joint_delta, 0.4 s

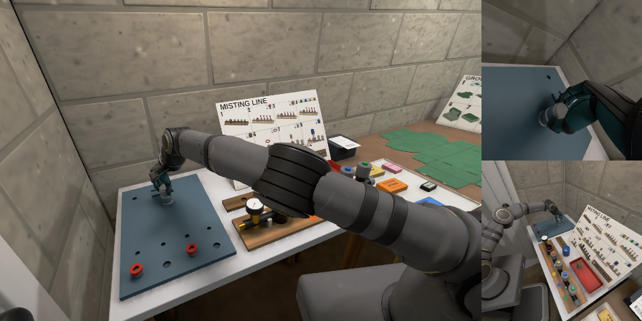R joints -73 67 -53 52 59 42 -16, 473 503 882, 0 0 -100, 72 69 0, 29, tips 13 18 105, 20 60 105, 6 60 105. Torso joints 504. Camera -81 320 1283, 86 -8 -50, -11 -99 -3

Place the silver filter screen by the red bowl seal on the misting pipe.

R499500500501500499500482t500503500i500497500m499498500
